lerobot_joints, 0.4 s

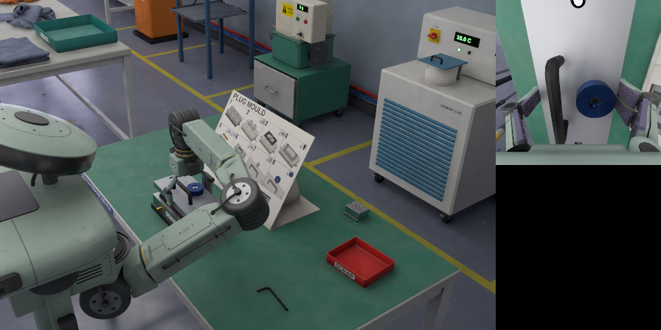R joints 21 113 -76 106 -64 96 -1, 584 267 81, 0 0 -100, 100 -1 0, 110. Torso joints 505. Base. Camera -38 -960 984, 48 72 -50, 83 -56 0
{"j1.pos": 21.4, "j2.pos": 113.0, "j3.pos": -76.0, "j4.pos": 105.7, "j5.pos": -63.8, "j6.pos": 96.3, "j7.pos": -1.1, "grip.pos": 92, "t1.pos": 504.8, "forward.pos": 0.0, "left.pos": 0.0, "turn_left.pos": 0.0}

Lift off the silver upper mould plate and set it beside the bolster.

{"j1.pos": 21.4, "j2.pos": 113.7, "j3.pos": -75.1, "j4.pos": 104.8, "j5.pos": -63.0, "j6.pos": 97.1, "j7.pos": -1.4, "grip.pos": 79, "t1.pos": 504.9, "forward.pos": 0.1, "left.pos": 0.0, "turn_left.pos": 0.0}
